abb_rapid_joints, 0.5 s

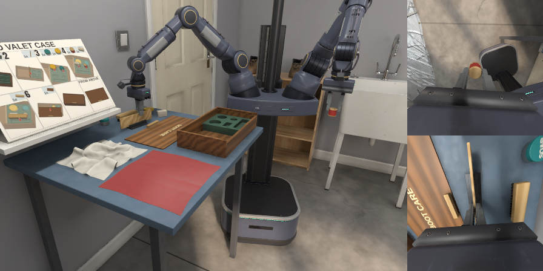R joints 47 36 -15 76 -3 52 -27, 334 -636 60, 0 0 -100, -49 -87 0, 4. L joints -4 18 -2 121 -28 46 -2, 373 215 132, 0 0 -100, -43 -90 0, 30. Torso joints 537. Base. Camera 1495 -207 451, -92 -10 -39, -11 99 1
T_ROB_R: MoveAbsJ [46.7,35.7,-14.7,76.1,-2.6,51.9,-26.7], vmax, fine, tool0;
T_ROB_R: g_MoveTo 3.7;
T_ROB_L: MoveAbsJ [-4.4,18.0,-1.6,120.6,-27.8,45.7,-2.1], vmax, fine, tool0;
T_ROB_L: g_MoveTo 30.3;
Set_torso [537.2];
Set_base [0.0,0.0,0.0];

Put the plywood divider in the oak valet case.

T_ROB_R: MoveAbsJ [41.4,25.4,-14.3,78.6,-6.5,60.7,-29.0], vmax, fine, tool0;
T_ROB_R: g_MoveTo 0.0;
T_ROB_L: g_MoveTo 0.0;
